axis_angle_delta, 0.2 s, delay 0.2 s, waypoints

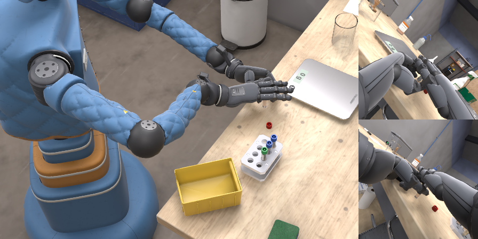R 650 -267 10, 51 -4 -86, 85 -8 51, 28, tips 58 103 74, 33 143 97, 6 153 101, -22 144 97. L 663 -261 41, 2 -100 -9, -100 -2 0, 25, tips 16 -26 123, 25 -68 125, 6 -67 124, -13 -40 66. Camera 314 -1375 1409, 5 62 -78, 98 -17 -7

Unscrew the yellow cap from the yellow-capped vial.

right position: 0.0 0.0 -2.4; gripper: 2.8; index: 0.0 0.0 0.0; middle: 0.0 -0.1 0.0; ring: 0.0 0.0 0.0
left position: -0.2 0.0 0.0; rotation: 0.91 -0.22 -0.35 0.2; gripper: 2.5; thumb: 0.0 0.0 0.0; index: 0.0 0.0 0.0; middle: 0.0 0.0 0.0; ring: 0.0 0.0 0.0
